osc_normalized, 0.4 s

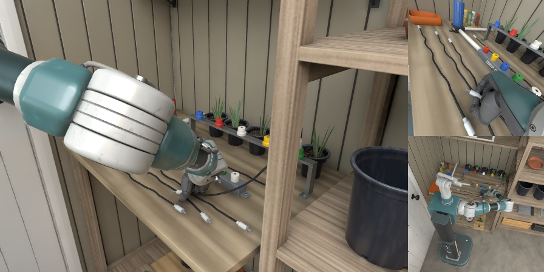R 483 -186 -3, -24 28 -93, 75 66 0, 0, tips 18 36 105, 19 58 106, 6 45 67, -10 40 60, -21 40 54. Base. Camera 113 -748 480, 57 71 -41, 78 -63 -2

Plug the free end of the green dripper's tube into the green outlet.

[0.000, 0.000, 0.000, 0.000, 0.000, 0.000, 1.00, 0.001, 0.043, -0.027, 0.001, -0.043, -0.027, 0.000, 0.000, -0.024, 0.001, 0.007, -0.019, -0.002, 0.008, -0.016, 0.000, 0.000, 0.000]
